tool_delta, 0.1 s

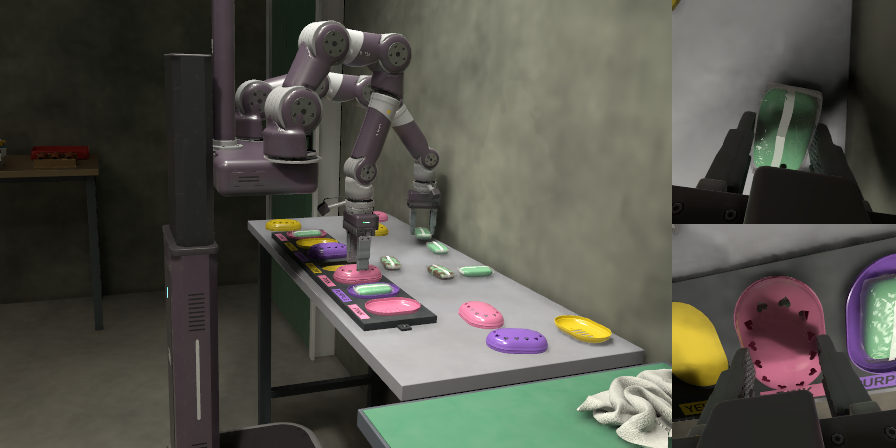R 65 460 1536, 0 100 0, 33 0 -94, 57. L 277 482 1956, 0 100 1, 100 0 4, 49. Base. Camera 520, 1 23 97, 100 -3 0

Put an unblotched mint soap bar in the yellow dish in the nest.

R500500500500500500487 L500500475500500500496
